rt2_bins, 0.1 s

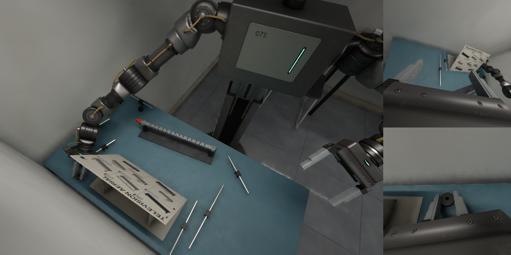R 625 -627 19, 79 1 -62, 1 -100 0, 30. L 495 189 415, 60 -57 -57, -42 -82 38, 110. Base. Camera 745 -114 861, -55 -12 -83, -32 95 8

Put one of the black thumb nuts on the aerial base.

0 127 128 133 128 128 128 255 128 128 128 128 128 128 0 128 128 128
